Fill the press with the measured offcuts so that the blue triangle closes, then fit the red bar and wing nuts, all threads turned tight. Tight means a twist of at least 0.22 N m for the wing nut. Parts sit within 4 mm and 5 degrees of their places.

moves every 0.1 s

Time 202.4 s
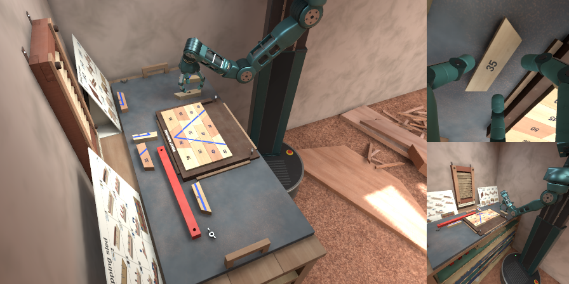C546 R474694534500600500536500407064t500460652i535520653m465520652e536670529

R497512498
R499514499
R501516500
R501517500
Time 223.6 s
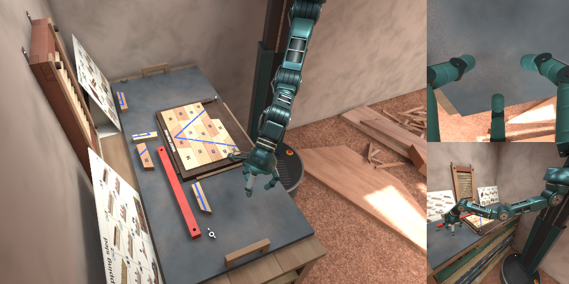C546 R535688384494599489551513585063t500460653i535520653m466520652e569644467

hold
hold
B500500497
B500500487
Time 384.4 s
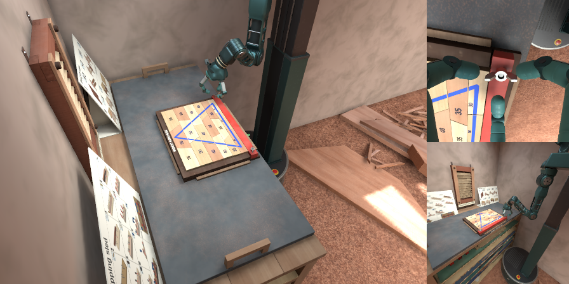C546 R504695521493600499600507502048t500468639i528516639m472516639e552674571

R491481488501495497500t500486513i513507513m490506512
R490489486501493495500m492505508
R492497489501494495500i503502502
R495500495
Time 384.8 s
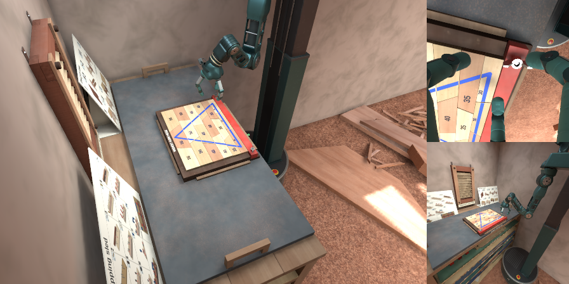C546 R500690516500600500599500511077t500454652i541524652m459523653e546673562

R499500499500499500500t500499500
R500500500500499500500t500499500
hold
R500500500
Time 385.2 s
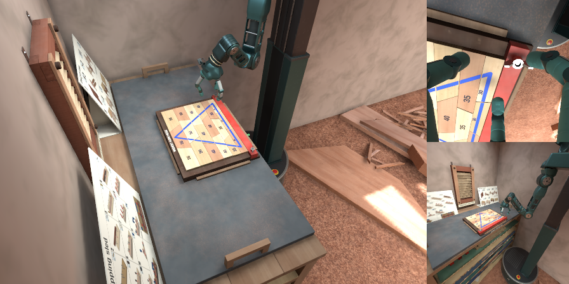C546 R500690516500600500599500512078t500453652i541524653m459524653e546673561

R500502500
R500506500
R502509500
R504510499
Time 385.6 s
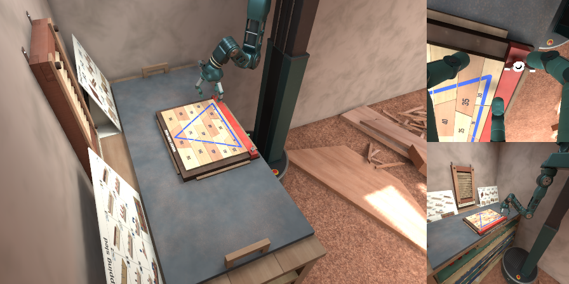C546 R500693515500600500599500512078t500453652i541524653m459524653e547673563

R508508496
R514505490
R514502483
R505500477
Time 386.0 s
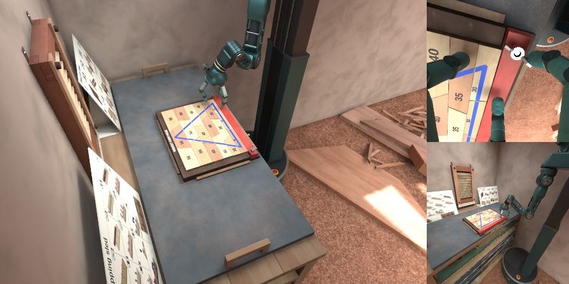C546 R505695511500600500599500512080t500453652i543525653m459524653e548673563

R493500477
R482500483i497498499
R476500494i495497499
R476500507i493496499
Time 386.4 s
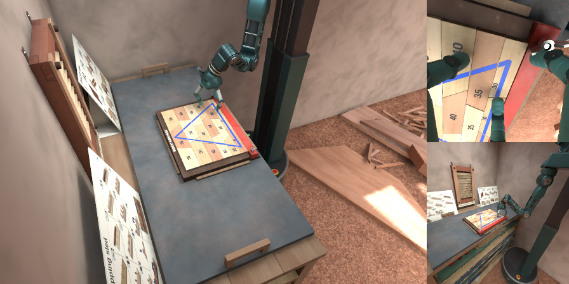C546 R498695505501600500599499512080t500453652i543525652m459524653e544672556

R483500518i494496500
R494500525i496498500
R507501525
R518501518i503502501
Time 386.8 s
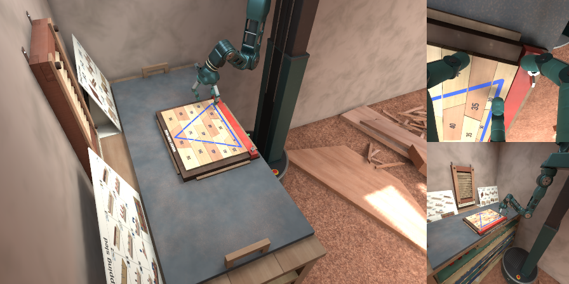C546 R497695514500600500599500512073t500453652i534520651m459524653e545673561

R524501507i505503501
R524501493i507504501
R518501483i508505501
R507501476i507504501
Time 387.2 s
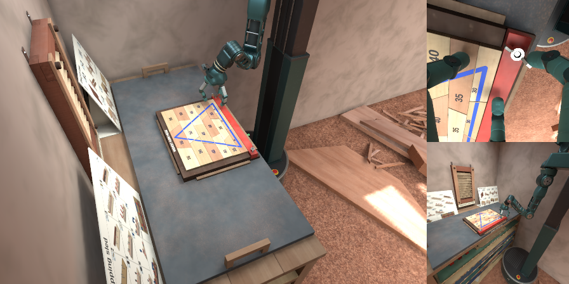C546 R505695511500600500599500512080t500453652i543525653m459524653e548673563

R494500476
R482500483
R476500494i496498500
R476500508i493496500
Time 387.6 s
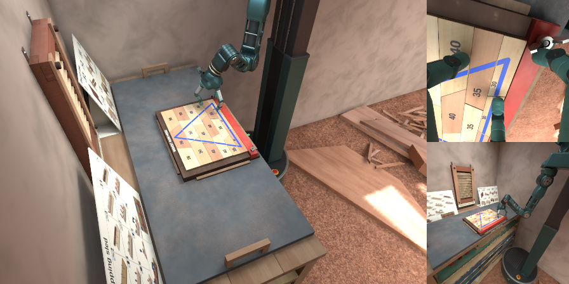C546 R498695505501600500599499511082t500453652i546527653m459524653e544672556

R481500519i493496500
R492501526
R506501525i498499500
R519501518i502501500
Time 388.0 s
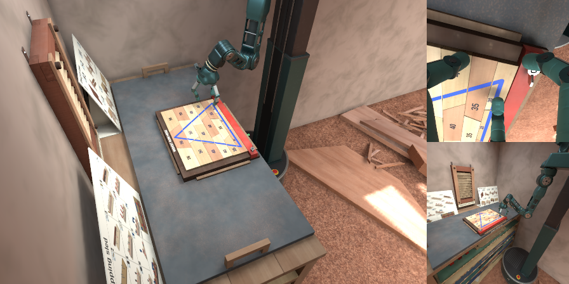C546 R497695514500600500599500511074t500453652i536521652m459524653e545673561

R525501507i504502500
R525501493i506503500
R518501482i507504500
R505501476i504502500
